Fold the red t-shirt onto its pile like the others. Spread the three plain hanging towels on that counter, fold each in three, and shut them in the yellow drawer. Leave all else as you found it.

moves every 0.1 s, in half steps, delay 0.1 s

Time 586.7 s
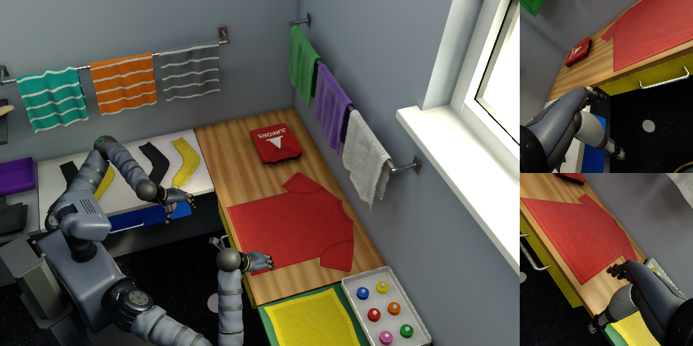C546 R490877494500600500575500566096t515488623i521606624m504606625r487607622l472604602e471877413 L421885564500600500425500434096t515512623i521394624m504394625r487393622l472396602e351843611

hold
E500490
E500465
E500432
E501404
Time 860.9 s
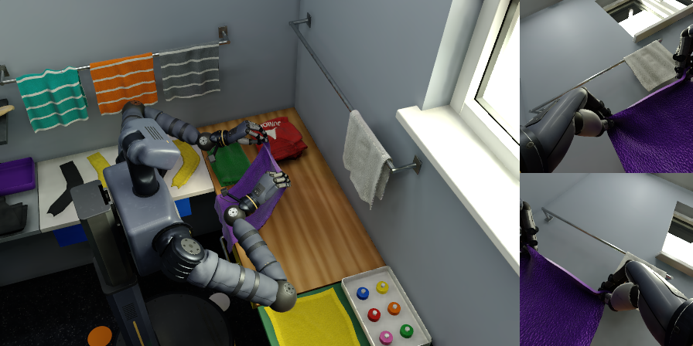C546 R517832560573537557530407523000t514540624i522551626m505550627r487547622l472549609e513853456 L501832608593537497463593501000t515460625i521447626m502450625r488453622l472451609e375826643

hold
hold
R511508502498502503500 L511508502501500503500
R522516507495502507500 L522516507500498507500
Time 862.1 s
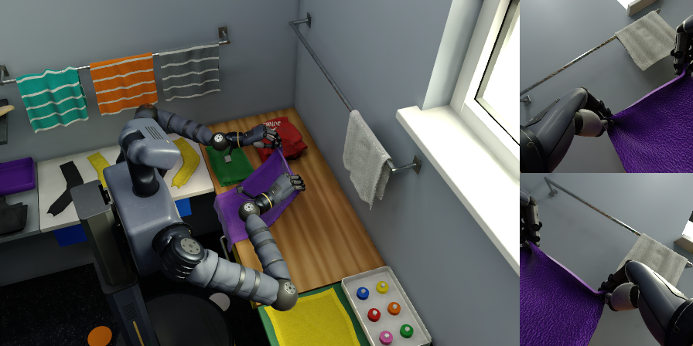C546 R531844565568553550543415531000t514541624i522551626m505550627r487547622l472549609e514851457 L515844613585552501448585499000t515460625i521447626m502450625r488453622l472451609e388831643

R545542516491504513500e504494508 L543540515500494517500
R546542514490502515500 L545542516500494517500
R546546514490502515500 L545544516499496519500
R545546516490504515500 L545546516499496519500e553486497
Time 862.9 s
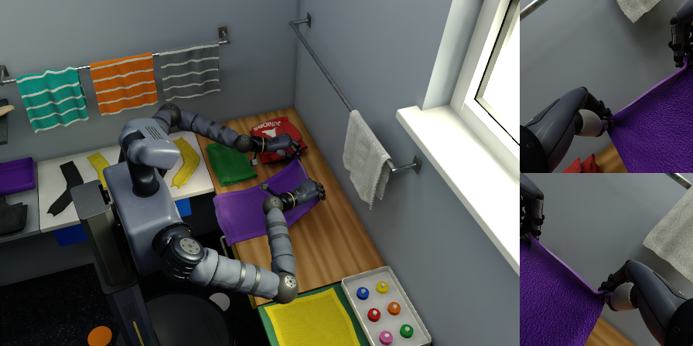C546 R550865571556575536563433540000t514541624i522551626m505550627r487547622l472549609e514850463 L534865620567574506426567493000t515460625i521447626m502450625r488453622l472451609e410829642

R538550512488504518500 L537550513497494522500
R537548510488504518500 L537548513497494522500
R534544511489504519500 L534544511498494521500
R532542510489504519500 L532540510498494521500t506458476e563468475
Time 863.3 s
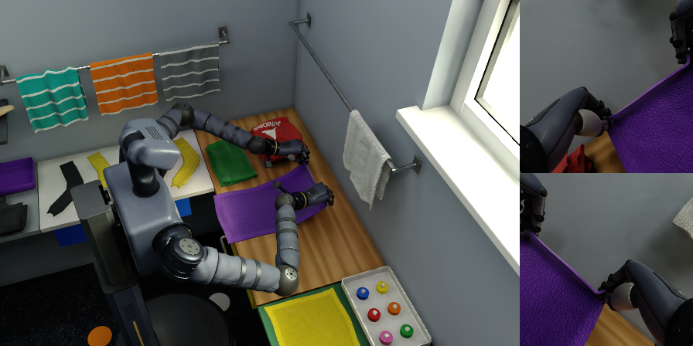C546 R559877574546585527573447544000t514541624i522551626m505550627r487547622l472549609e515849469 L543877623553585507416553488000t515460625i521447626m502450625r488453622l472451609e423825638

R530538509489502517500 L528536509497494522500
R528534509489500517500 L526532508497496522500
R524530507489502517500 L524530507496496519500
R523526506490502515500t506538478 L522526507498496518500
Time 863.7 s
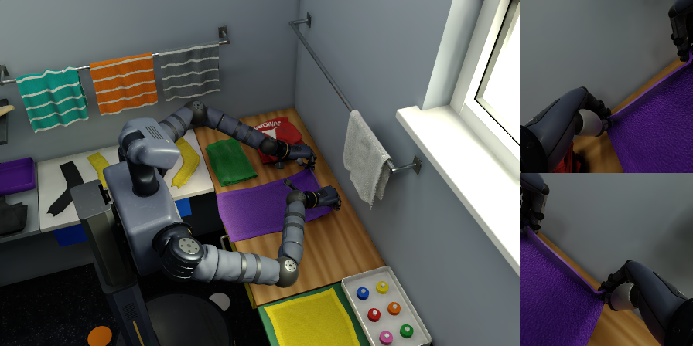C546 R565885576534592520580461546000t514541624i522551626m505550627r487547622l472549609e515847475 L549886625538592507409538484000t515459625i521447626m502450625r488453622l472451609e437818632

R518524505491500513500 L515526506499498516500i497526487
R514520505492500512500 L515518506498498513500
R509510501
R503502499499500502500
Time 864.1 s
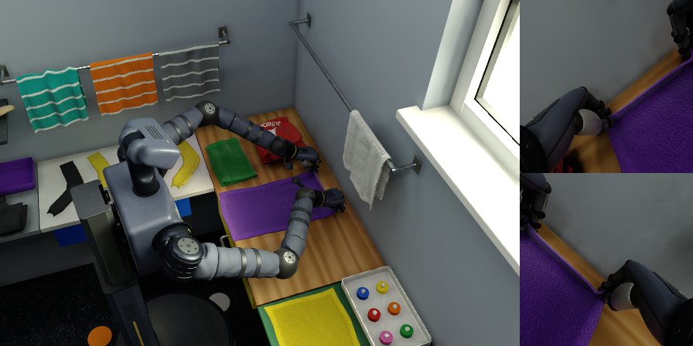C546 R569891577524596513584473547000t514541624i522551626m505550627r487547622l472549609e515845481 L553892626526596505405527481000t516458625i523446627m502451625r488453622l472451609e448812624

L497500501
hold
R500500500
hold
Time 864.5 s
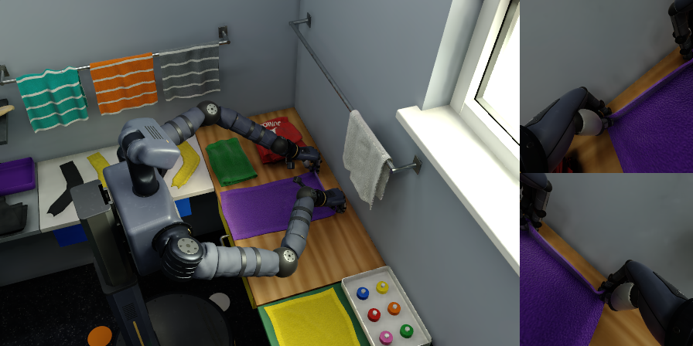C546 R569891577523597513584474548000t514541624i522551626m505550627r487547622l472549609e515845482 L553891626526596505405526481000t516457625i523446627m502451625r488453622l472451609e448811623

hold
R503498499 L502496501499500502500e500502500
R506496502499500502500t505530484i497482491m500491494r499505501l499504501 L506494502t503469483i496520491m503505497r499495501l499495501
R508494503t502504497i499504500m499510499r499518502l497516502 L508494503499500502500t500497497i498495500m501490501r498484502l497482503
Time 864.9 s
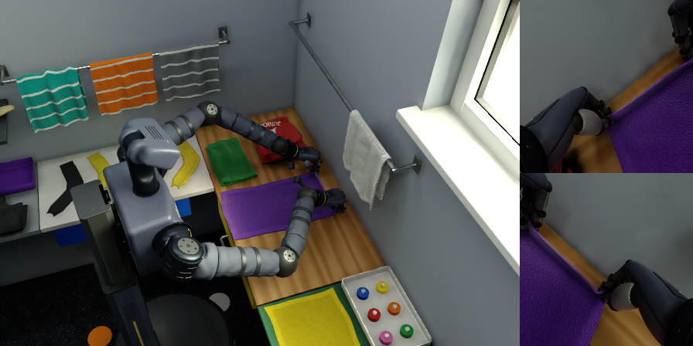C546 R570891578523597513584474547000t514541624i522551626m505550627r487547622l472549609e515845482 L553891626525597505405526481000t516457625i523446627m502451625r488453622l472451609e449812623

R509492501499500502500t501477501i500522501m500526501r499528501l499529501 L509492504t498526501i498478500m500474501r498469500l499470501e512492489
R508490503498500503500t501469501i499526500m501529500r501523499l502528499e499494504 L506492502499500504500t498533501i497475499m501474501r501476499e515488486
R505486503497500508500t500470500i499520498m501519498e507480512 L506488502499500509500t499531500i498479497m502481499e517480482
R503484502496500509500t500486499i499512498m500509498r501509498l502508498 L506482502498500511500t500513499i499490498m501489499r502492499l502492498e510482485
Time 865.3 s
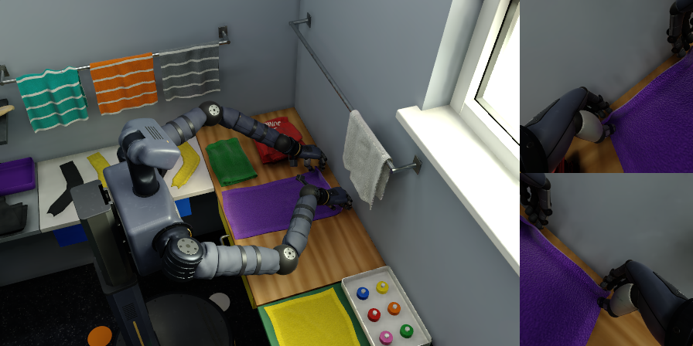C546 R571890578521597512585476548033t515524625i522571627m504574627r486573623l471577611e515843484 L555890627523597505405524481034t515476625i522427627m503428626r486426623l470424611e451809621

R503482502494500508500t500496500i500505499m500503499 L506482499498500511500t500503499i499497499m500495499e508488488
R501486503494500508500 L503486499498500511500m500498500r500496500
R502486501495500507500t500501500 L501486498497500508500
R500492500497500505500t500501500
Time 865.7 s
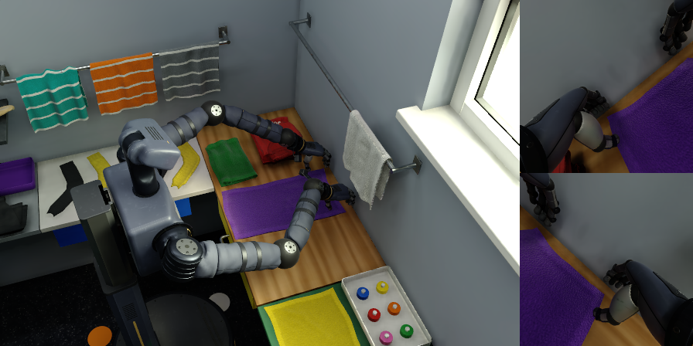C546 R572887578514599508586484548056t515511624i521582625m504582625r487582621l472584609e516839487 L556886627515599503403516480056t515489624i521418625m504418625r488418622l472416609e453807619

hold
hold
hold
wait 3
L500498500
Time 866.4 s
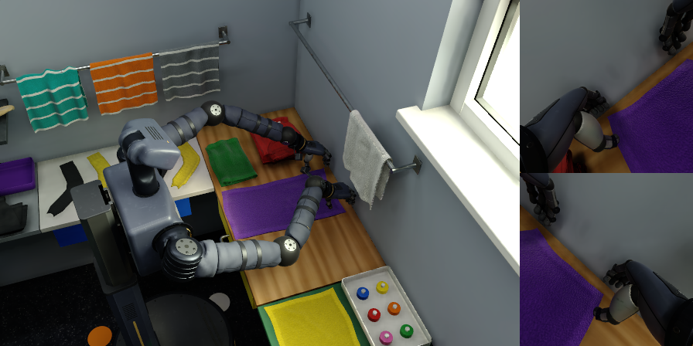C546 R572886578512599506586486549055t515512624i521582625m504582625r487582621l472585609e516838487 L556886627514599502403514480056t515489624i521418625m504418625r488418622l472416609e453808619

hold
hold
L500500500
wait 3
R502502501501500503500t500509500i500492500m500492500r500492500l500491500 L503502499501500503500t500491500i500509500m500508500r500508500l500509500
R503506502498500506500t500504500i500498500m500499500r500495500l500494500 L504506498500500507500t500495500i500502500m500501500r500506500l500505500e502520497
R504510505495502507500t501516498i500492499m500496499r500495500l500495500 L507510497499498509500t501483498i500508500m500504500r500505500l500504500e508526491
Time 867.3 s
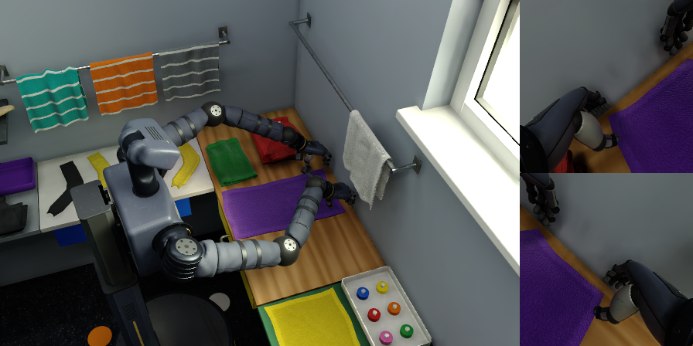C546 R572886579511599506587488549047t515516624i521578625m504578625r487578621l472579609e516838488 L556886627512599503403513480047t515484624i521422625m504422625r488422622l472421609e453808618

R505512503495502507500t500504500i500495500m500495500r500495500l500495500 L504514501499498509500t500496500i500504500m500505500r500505500l500505500e511528488
R503516502497502508500t500503500m500496500 L506518499499498509500t500498500m500505500r500505500
R504520501497502508500t500499501i500497501m500496501r500496500 L506520502499498509500t500501501i500504500m500505500
R502526501497500505500t500502500i500499500m500499500 L506524499498500506500t501494500m500502500
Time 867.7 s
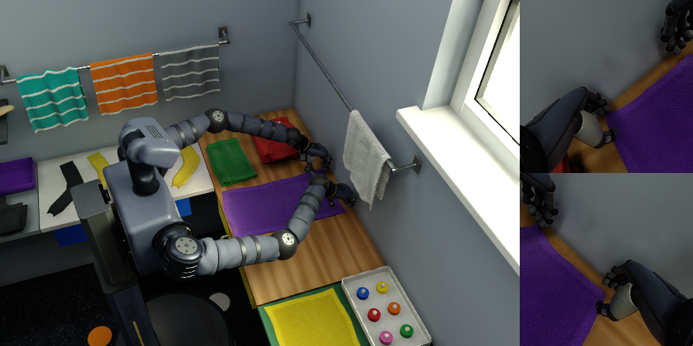C546 R573889579505600503588494548036t515523624i521573625m504574625r487572621l472574609e514836492 L557889627505600501402505479036t515478624i521427625m504426625r488428622l472426609e455814616

R506522502498500503500t501518496i500491498m500495499 L506522502499500504500t502478494i500511498m500505498
R503520502498500503500t499500500i500499500m500497500 L505522503t500496500i500502500m500502500
R502518501t500506499i500495500m500497500 L503518502499500502500t499508502i500498501
Rt499491502i500503501m500500501 Lt499513503m500499501
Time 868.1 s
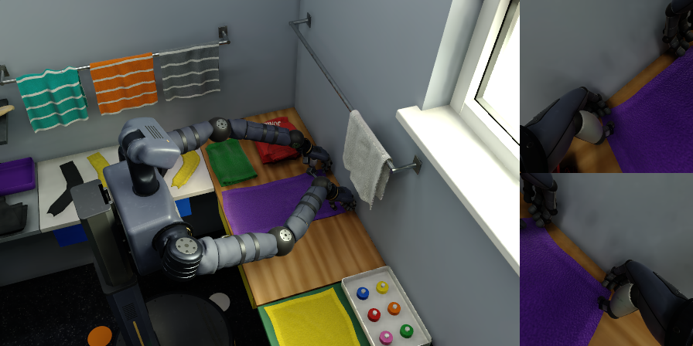C546 R573894579502600501588498548024t515530623i521568625m504570625r487571621l472573609e512837496 L558895628502600501402502479020t516467623i521433624m504430625r488429622l472427609e458821611

R500502500 L500502500
Rt500492501i500504500 Lt500505500i500498500
Rt500494501 Lt500504500
Rt500494501 L500502500i501498500
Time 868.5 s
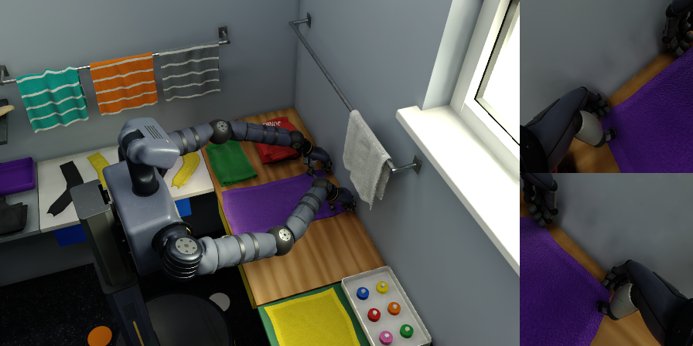C546 R574895579502600501588498548030t515525624i521570625m504570626r487571621l472573609e512837497 L558895627502600500402502479030t515476624i521431625m504430625r488429622l472427609e459822610

Rt500499501i500498501m500497500r500498500l500497500 Lt500500501i501501500m500502500r500503500l500503500
R500504500t500504500i500496500m500494500r500496500l500495500 Lt500497500i500504500m500504500r500506500l500505500
R500506500t500506500i500495500r500496500l500495500 L500504500t500496500l500505500
Rt501506500i500494500m500494500r500496500l500495500 Lt500495500i500504500m500504500r500506500l500505500
R503508499t501506500i500495500m500494500r500496500l500495500 Li500504500m500504500r500506500l500505500
